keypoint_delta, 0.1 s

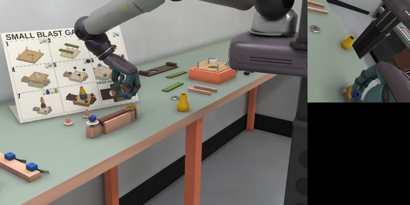R -92 362 1155, -1 100 0, 100 1 -7, 13, tips 15 31 124, 23 59 125, 6 61 125, -10 42 56, -22 42 51. Base. Camera 448, 0 32 95, 100 0 0

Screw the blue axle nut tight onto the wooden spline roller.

R513502488518500490487499514t501512496i499495498m500494497r500502499l500500500 B500500500
